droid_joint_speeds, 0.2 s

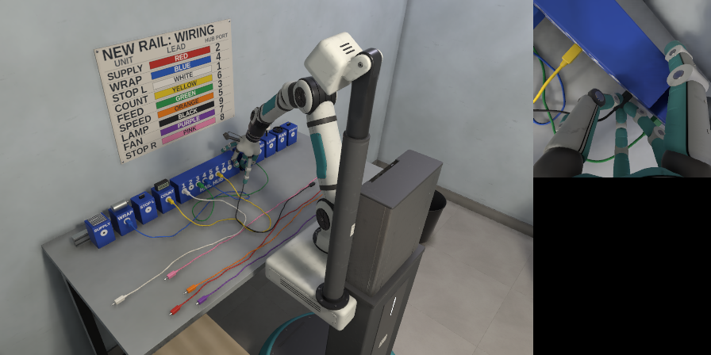R joints 19 23 106 26 37 62, 637 -128 63, 36 16 -92, -14 -97 -22, 8, tips 0 -12 145, 91 -30 144, 5 10 146, -9 10 146, -90 -29 145. Torso joints 543. Base. Camera -408 812 969, 57 -60 -57, -72 -69 1

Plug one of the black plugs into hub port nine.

[-0.03, 0.02, -0.03, -0.03, -0.06, 0.05, 0.94, 0.000, -0.103, 0.057, 0.072, -0.020, -0.047, 0.061, 0.080, 0.050, -0.056, 0.078, 0.050, -0.061, -0.018, -0.040, 0.000, -0.002, 0.000, 0.00]
